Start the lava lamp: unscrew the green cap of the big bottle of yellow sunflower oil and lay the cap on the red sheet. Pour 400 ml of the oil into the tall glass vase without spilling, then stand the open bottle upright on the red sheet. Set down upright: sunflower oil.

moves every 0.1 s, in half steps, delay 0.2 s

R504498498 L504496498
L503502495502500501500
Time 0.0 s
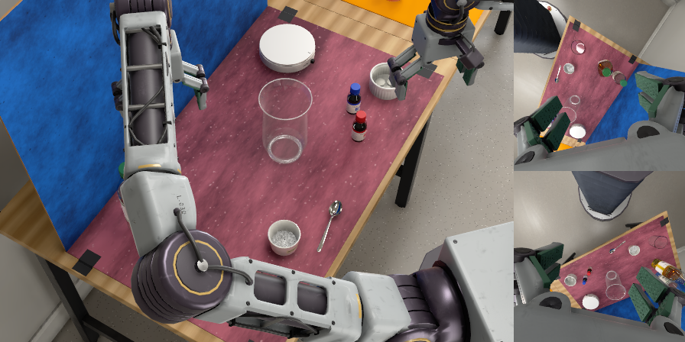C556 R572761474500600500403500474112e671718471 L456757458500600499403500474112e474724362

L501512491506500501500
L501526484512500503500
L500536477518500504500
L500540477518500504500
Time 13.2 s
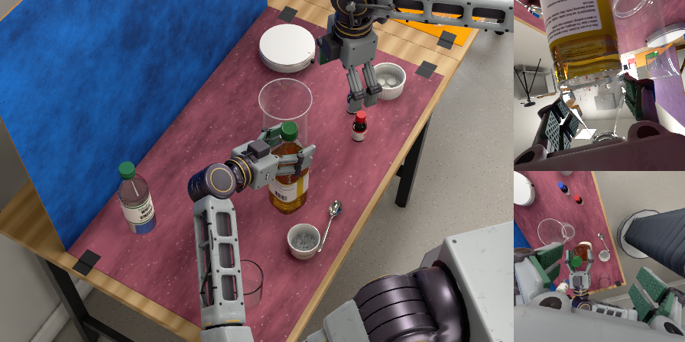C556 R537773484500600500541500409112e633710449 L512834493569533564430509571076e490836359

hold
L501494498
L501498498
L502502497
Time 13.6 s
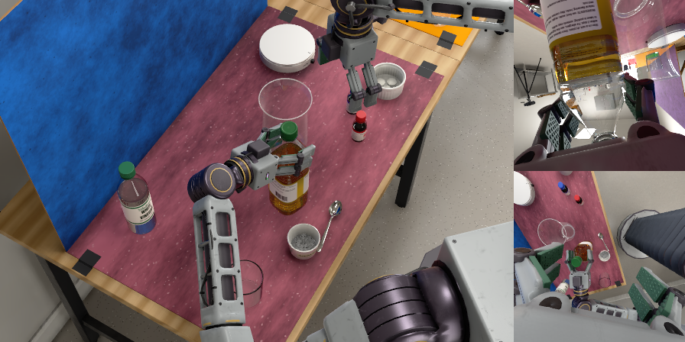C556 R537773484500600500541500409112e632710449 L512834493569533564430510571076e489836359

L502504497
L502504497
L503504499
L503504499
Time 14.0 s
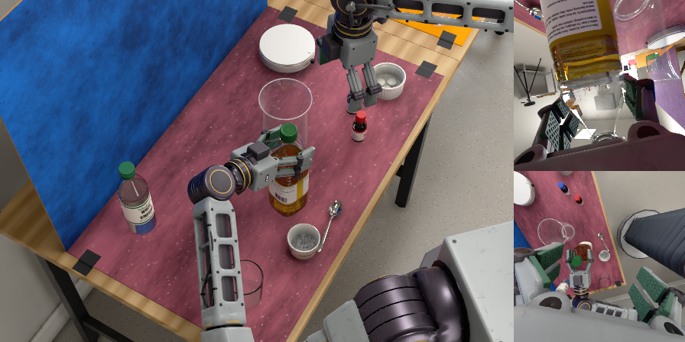C556 R537773484500600500541500409112e632710449 L512836493569533564430509571076e490837359

L502494497
hold
hold
hold
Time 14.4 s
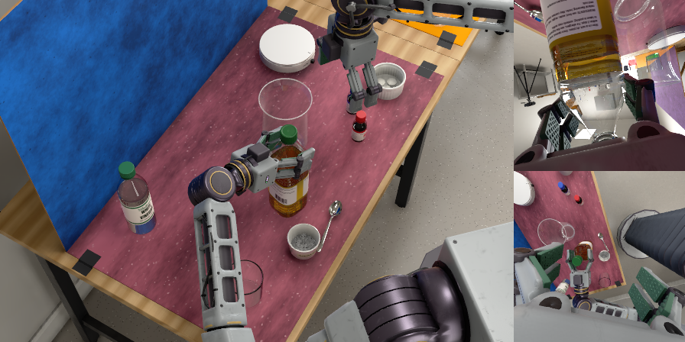C556 R537773484500600500541500409112e632710449 L512837492569533564430509571076e490837359

hold
hold
L503496499500500500524
hold
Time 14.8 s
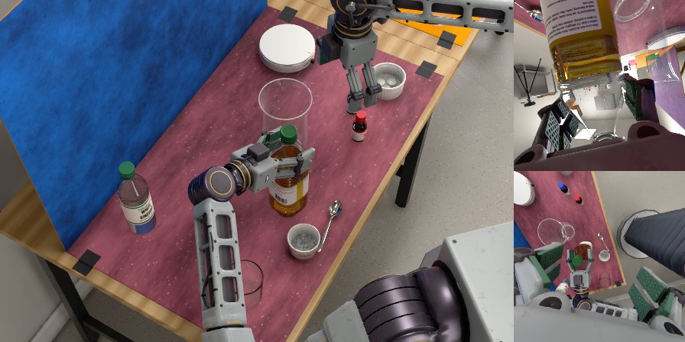C556 R537773484500600500541500409112e632710449 L512837492569533564430509571076e490837359

hold
hold
hold
hold
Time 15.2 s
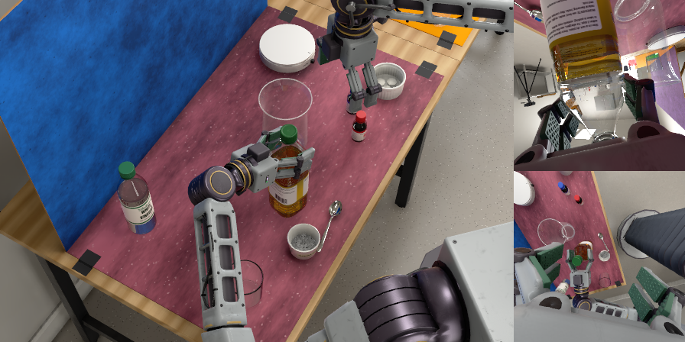C556 R537773484500600500541500409112e632710449 L512837493569533564430509571076e490837359

hold
hold
hold
L504502498501500503500
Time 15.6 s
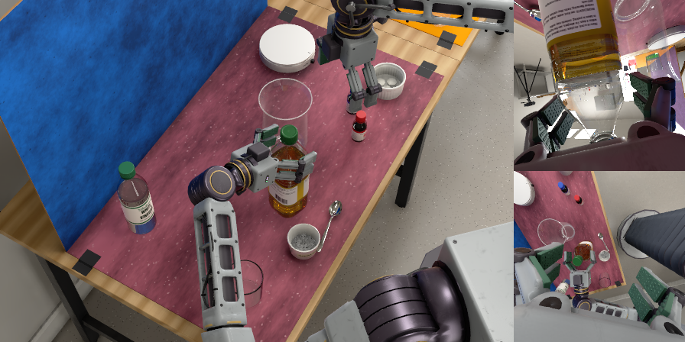C556 R537773484500600500541500409112e632710449 L512837493569533564430510571100e490837359

L502510497
L500524496502500504500
L498536496503500502500
L496548495504500505500
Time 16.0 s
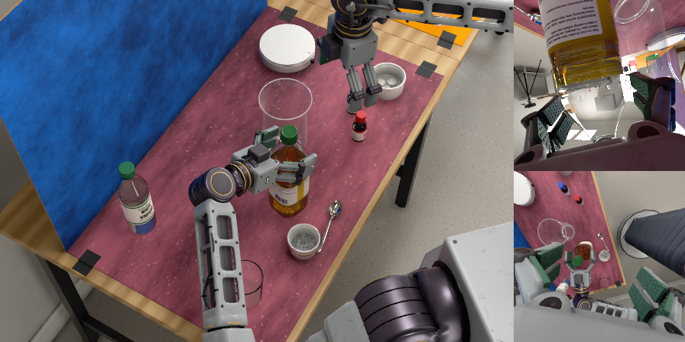C556 R537773484500600500541500409112e632710449 L512839492569534564430508571100e490837358

L495558492506500506500
L495556492506500506500
L497550493504500505500
L499538494504500505500
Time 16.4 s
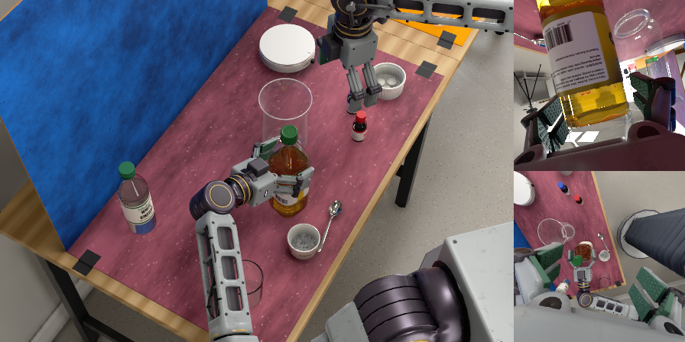C556 R537773484500600500541500409112e632710449 L511850491568534565430503571100e494840357

L500526496502500504500
L501510498
hold
hold
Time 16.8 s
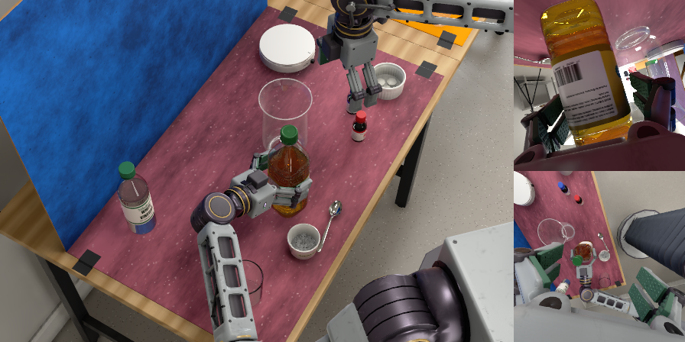C556 R537773484500600500541500409112e632710449 L510858491567534566430500571100e497842355

L507490497500500500494
L511484497500500500471
L510488499
hold
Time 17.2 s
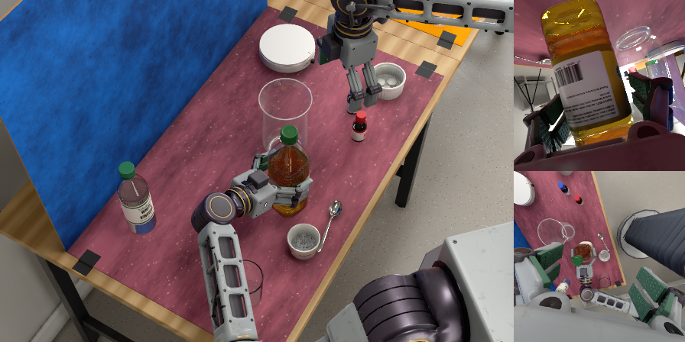C556 R537773484500600500541500409112e632710449 L511858491567534566430500571097e497842355

hold
hold
hold
L503490499
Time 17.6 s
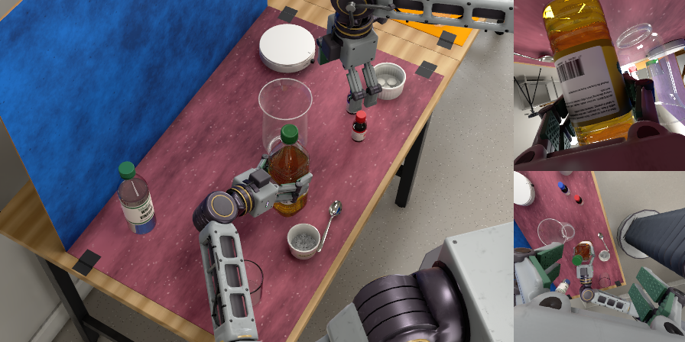C556 R537773484500600500541500409112e632710449 L512857491567534566430500571075e497842355

L503482499
L508468498
L512454496
L525442490
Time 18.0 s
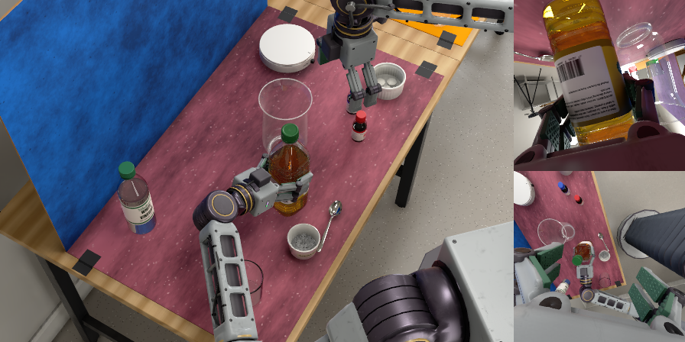C556 R537773484500600500541500409112e632710449 L512856491567535566430500571075e497842355

L537436486
L553436483
L561438481
L568438478
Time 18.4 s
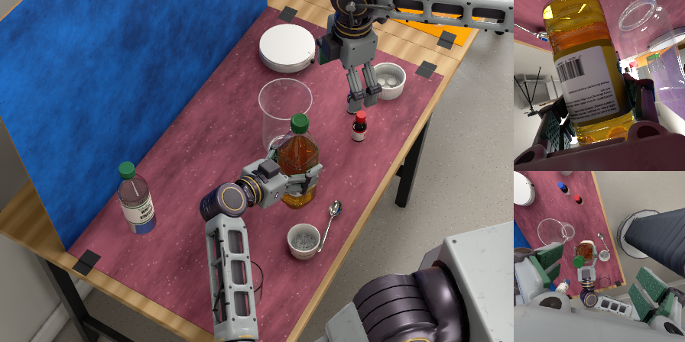C556 R537773484500600500541500409112e632710449 L517845489566535566429500571075e495840353

L566440477e488490493
L559446480e489490498
L550454484
L536466487
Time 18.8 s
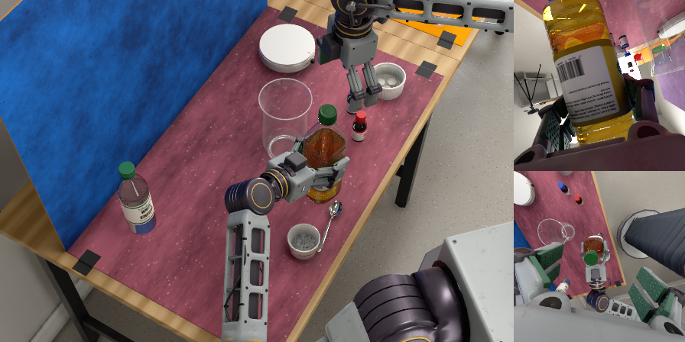C556 R537773484500600500541500409112e632710449 L531833485566535566429500571075e494838350

L524478491
hold
hold
L502494497
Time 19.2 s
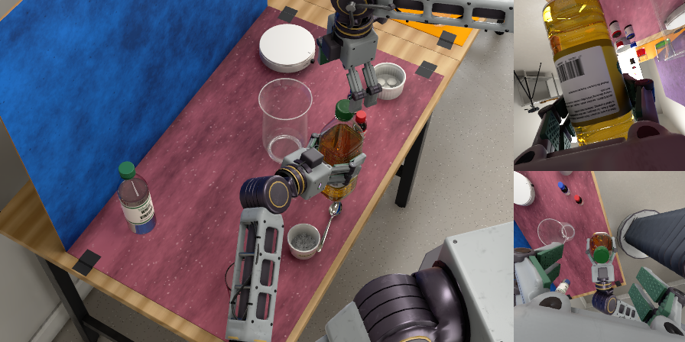C556 R537773484500600500541500409112e632710449 L537828484566534566429500571075e493837350

hold
hold
hold
hold
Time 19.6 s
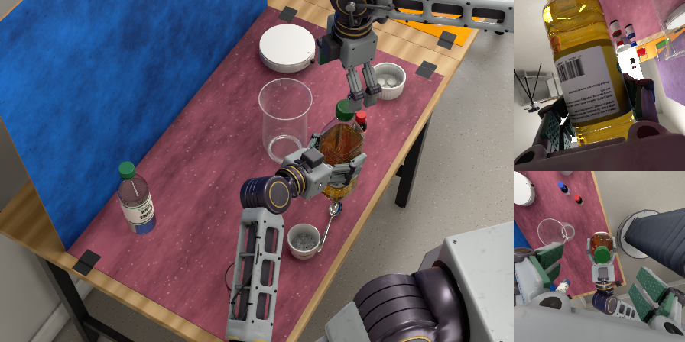C556 R537773484500600500541500409112e632710449 L537828484567534566430500571075e493837350

hold
hold
R505504496500508500460
R508512495500516500500
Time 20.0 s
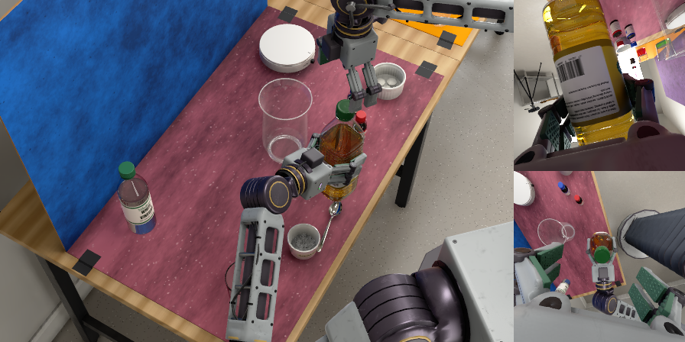C556 R537773484500600500541500409112e632710449 L537828484567534566430500571075e493837350

R509522494500526500500
R511530493500532500500
R509540494500528500500
R508544495501518503500
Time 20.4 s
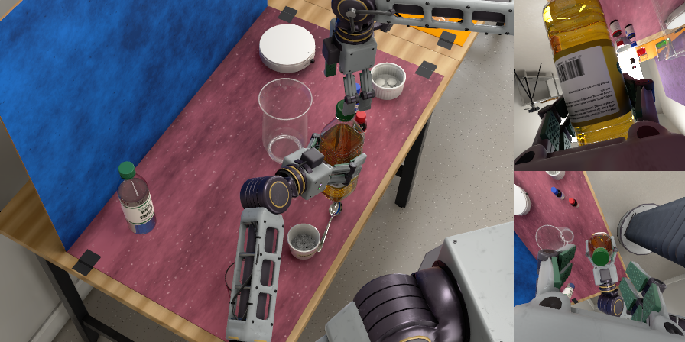C556 R538777483501600500528500404074e633710449 L537828484567534566430500571075e493837350

R505538496501508503500
R506526499500504500460
R504512498500502500460
R504502498500500500460
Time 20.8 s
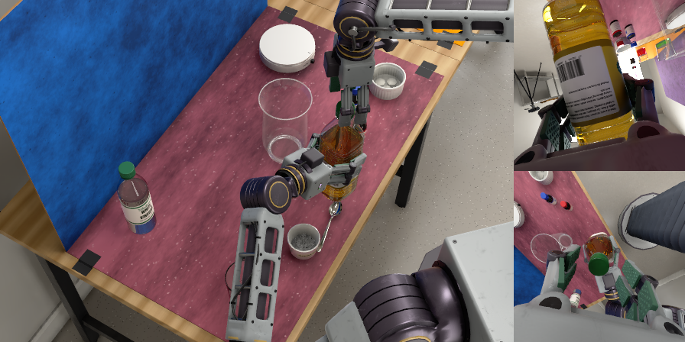C556 R538785483500600501516501401072e633710449 L537828484567534566430500571075e493837350

R504496498500498500460
R504496498500500500464
hold
R504496498500496500500 L504494498
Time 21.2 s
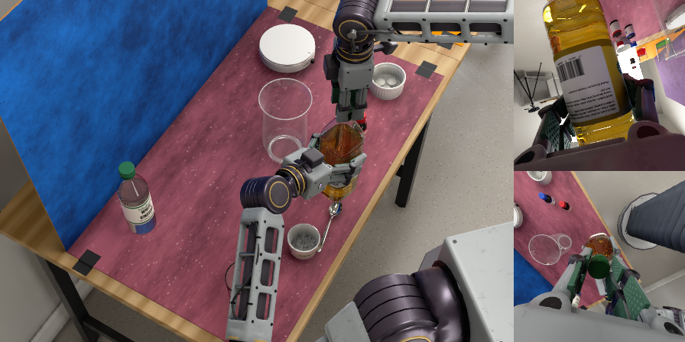C556 R538787483500600500516500401035e633710450 L537828484567534566429500571075e493837350

R504496498500482500500
R504496498500462500500
R504496498500436500500 L502494497500504500500
R504496498500416500500
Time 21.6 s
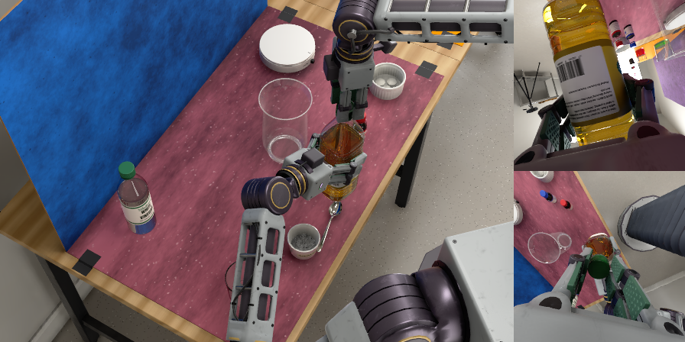C556 R538787483500600500523500403034e633710450 L537828484566534567428500570075e493837349

R504498498500406500500
R504498498501406498500
R505496496501408498500
R505496496499408497500
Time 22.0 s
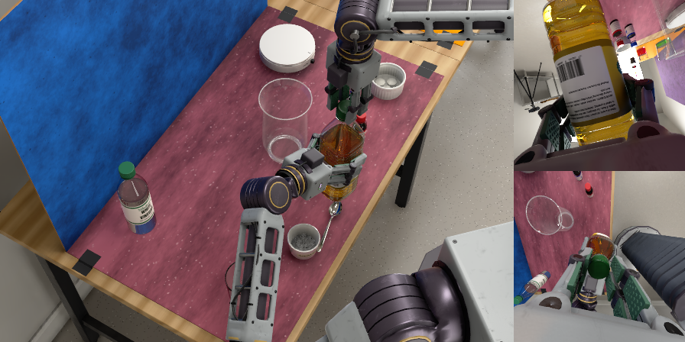C556 R538787483500600501574501433034e635713455 L537828484567534566430500571075e493837350

R505496496499408497500
R505498496499410497500
R505498496499410497500 L501494498
R507498497499408497500
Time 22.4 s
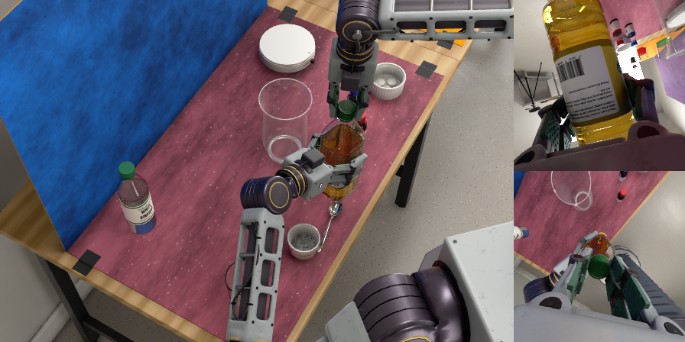C556 R538786483499600501600501494034e637718461 L538828484567534566430499571075e493838350

R507498497500410496500
R507498497500412496500
R505498496500412496500 L499494497498500499500
R507498497500412496500
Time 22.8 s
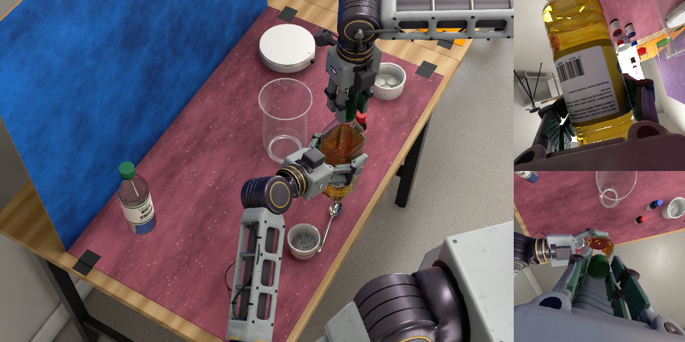C556 R538786483499600501583501556034e639723466 L538828484567534566430499571075e493837350

R507498497502412497500e492518509
R507498497502412497500
R507496497502412497500
R506498499502412497500
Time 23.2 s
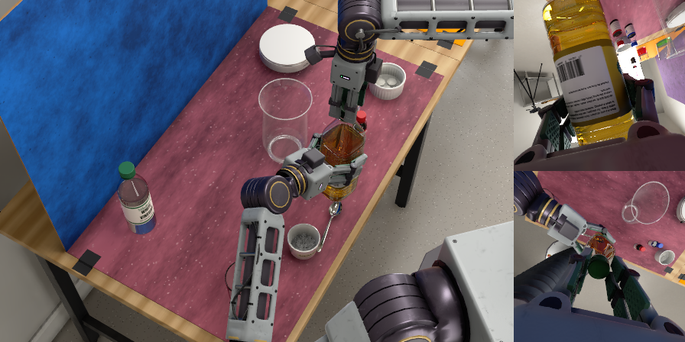C556 R538786483499600500540501592034e639727469 L538828484567534566430499572075e493837350

R506498499502412497500
R506498499502414497500
R504496498501412498500
R505496496501412498500e493514503
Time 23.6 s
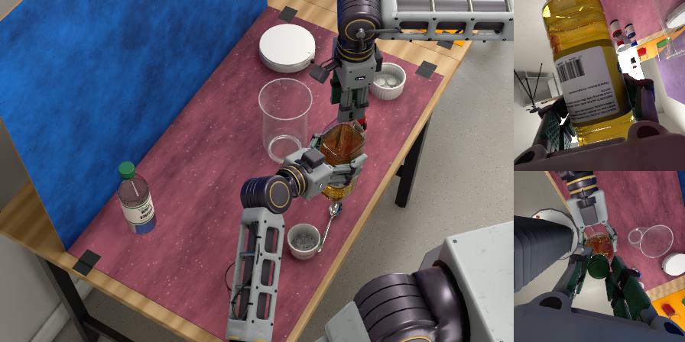C556 R538786483499600500469500595034e639731472 L538828484567534566430499571075e493837350

R505496496501414498500
R505496496501414498500
R504496498501416498500
R504496498501416498500
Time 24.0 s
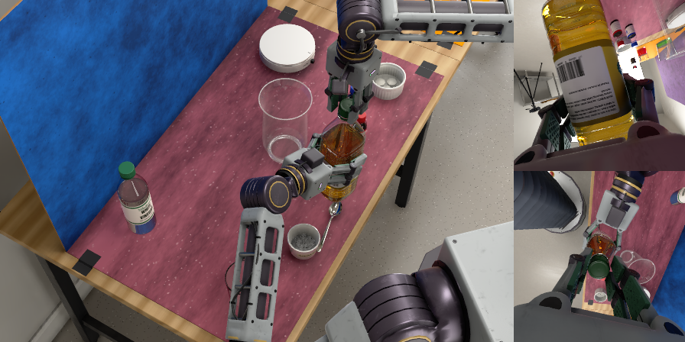C556 R538786483499600500423499564034e639734473 L537828484567534566430500571075e493837350

R504496498501416498500
R504494498499414497500
R504494498499416497500
R504494498499416497500
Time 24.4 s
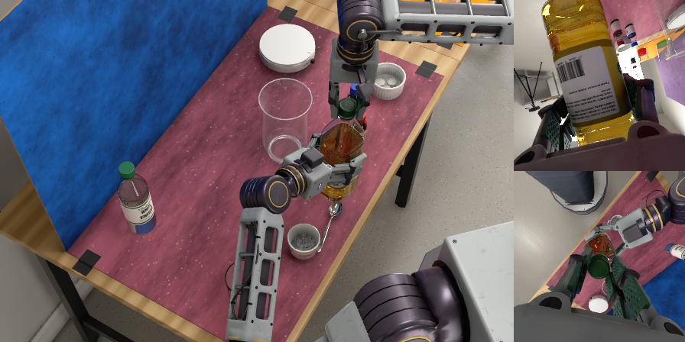C556 R538786483499600501400499500034e639738475 L537828484567534566430500571075e493837350

R504494498501424498500e491508499
R502496497502438501500
R502496497502462501500
R504496498500486500500
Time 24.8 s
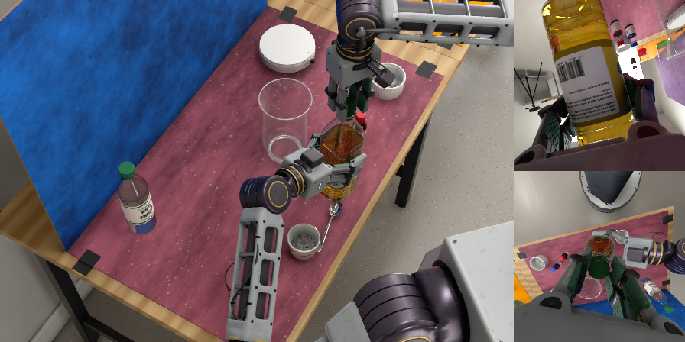C556 R538785483500600500416500446034e638740475 L537828484567534566430500571075e493837350

R504496498
hold
hold
hold
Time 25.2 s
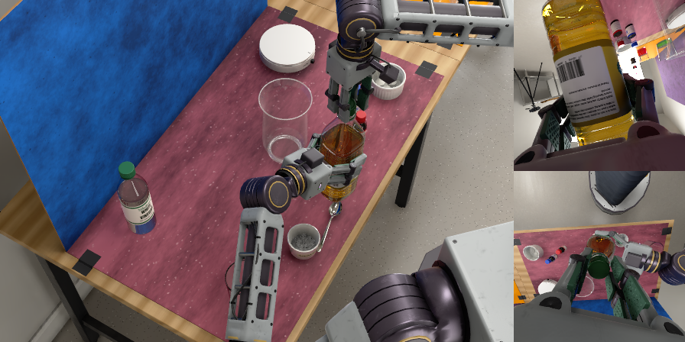C556 R538785483500600500423500437034e638741476 L537828484567534566430500571075e493837350

R505496496
R506494494
hold
hold
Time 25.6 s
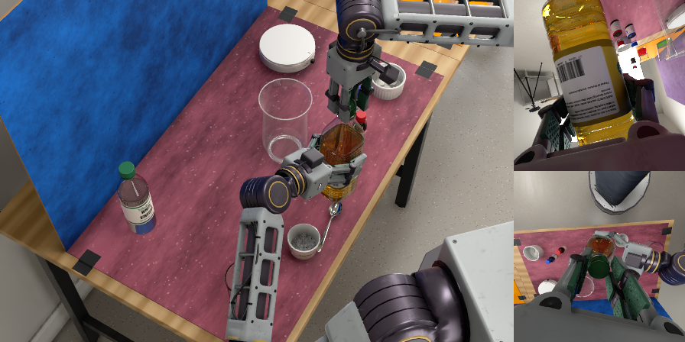C556 R538785483500600500423500437034e638741476 L537828484567534566430500571075e493837350

R504496498
hold
R504494498
R504486498
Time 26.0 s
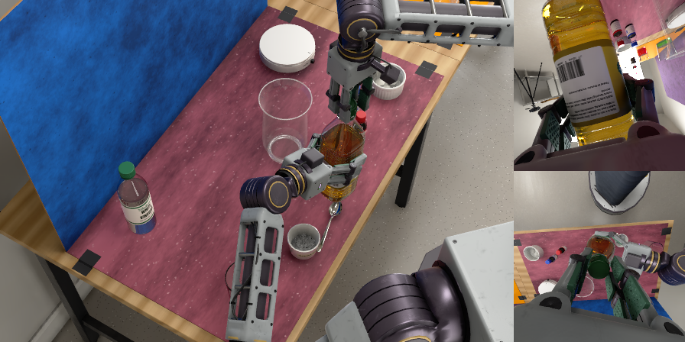C556 R539785482500600500423500437034e639740476 L537828483567534566430500571075e493837350

R504480500
R506476509500498500500
R508480521500496500500 L498494499500498500500
R511490540500492500500 L490492501500494500500
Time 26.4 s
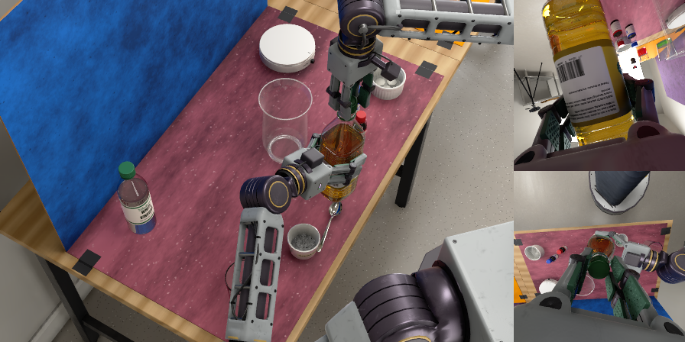C556 R539782483500600500423500437034e638740475 L537828483567534566430500571075e493837350

R516506557500488500500 L477492502500490500500
R520526574500486500500 L457494504500484500500
R519544575503488499500 L436494508502476501500
R515562563503492499500 L419492513502470501500
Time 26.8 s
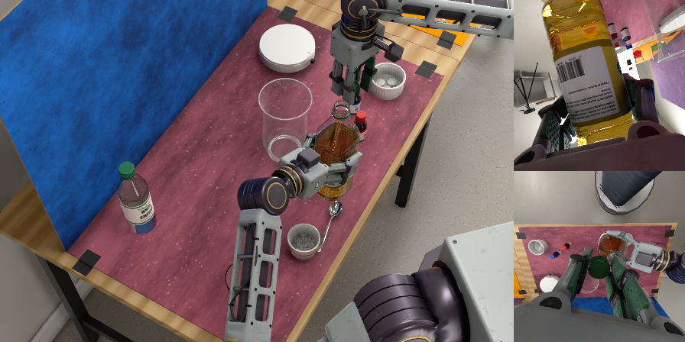C556 R540781491500600500426500432034e639740476 L535828484564534568427500569075e493837349

R512574545 L409490514500466500500
R509586527502502501500 L404490514500464500500
R507596511500506500500 L403492515500462500500
R505602503500510500500 L406496522500462500500
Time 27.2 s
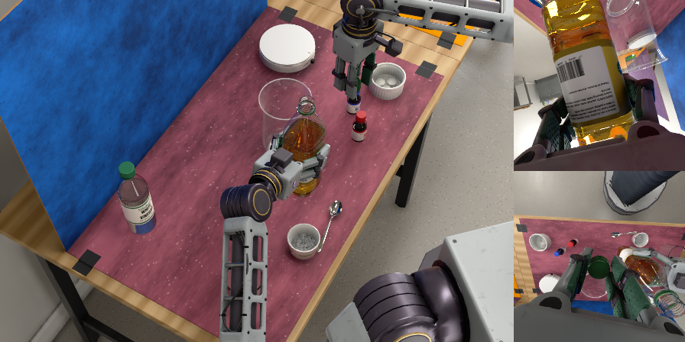C556 R543797506501600501431501428034e640748479 L515828487546535582413500549075e494837344

R503606499502510501500e497542508 L410500531502462501500
R503606499502510501500 L415504542502464501500
R504604498500510500500 L422506550501464498500e514526549
R504606498499512502500 L425510560501462498500e523534566
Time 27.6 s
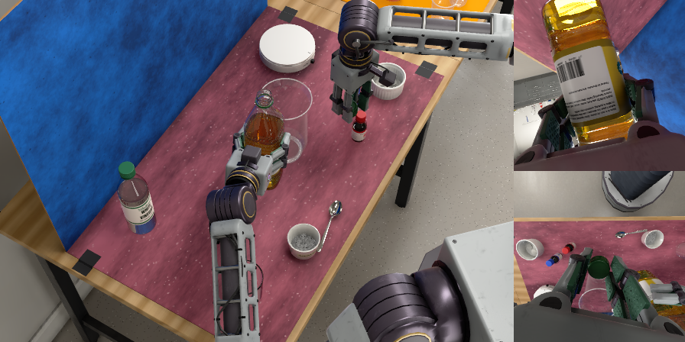C556 R543819507501600501426501433034e641757481 L495829492523535591403499524075e495837344

R503604499501512503500 L429512564502462501500e529536575
R504604498502510501500 L431512565502462501500e534536582
R504602498502508501500 L434510560500464500500e539532585
R504596498502508501500 L444508552500470500500
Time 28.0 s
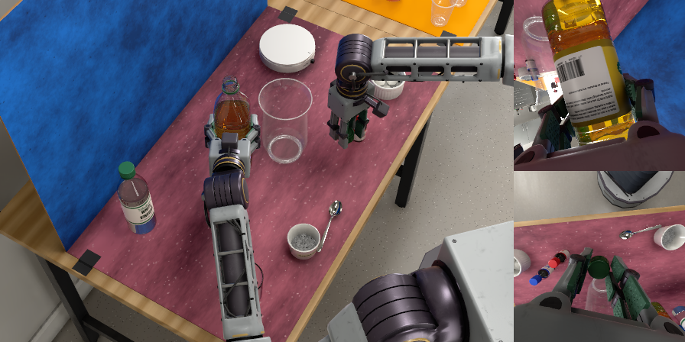C556 R543843507501600500421501439034e640767482 L479833505498534594400500498075e499843356

R504586500502508501500 L459502540502476501500
R504580498 L474500526502482501500
R504568498 L487494513500490500500
R504556498 L497492505500496500500
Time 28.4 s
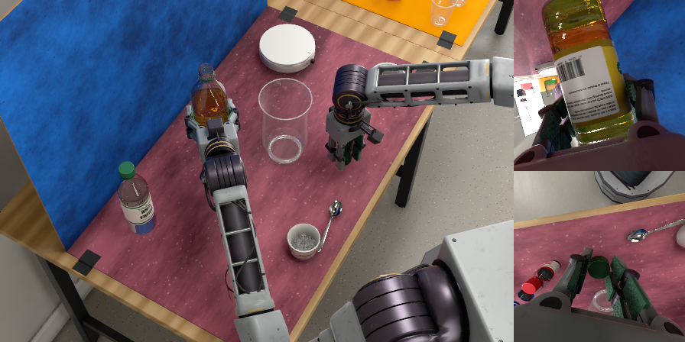C556 R543863507501600500417501444034e637777481 L467837516479534592402500478075e506849371

R503542499
R501526498 L504492498
R502514497
hold
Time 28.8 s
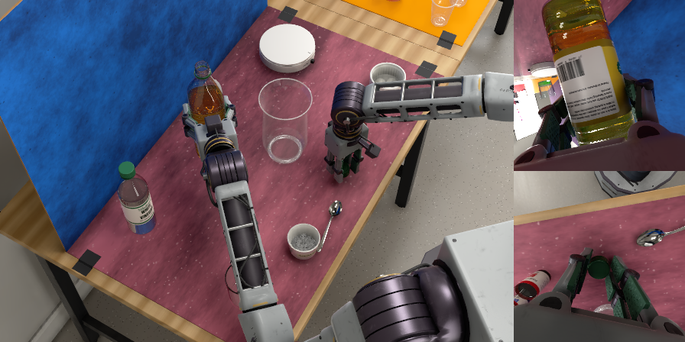C556 R543875507501600500417501444034e635784479 L466837517476535591403500475075e508850374

hold
hold
hold
R504496498
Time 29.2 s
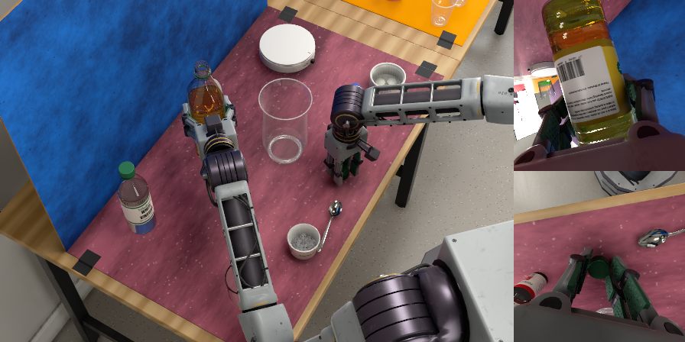C556 R543877507501600501417501444034e635786479 L466837517476535591403500475075e508850374

L502492497
hold
L502492497
hold
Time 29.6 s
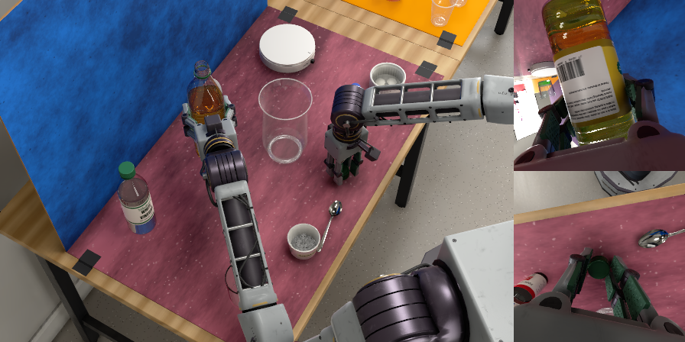C556 R543877507501600501417501444034e635786479 L466837517476535591403500475075e508850374

hold
R503498499
R503502499
R504504498
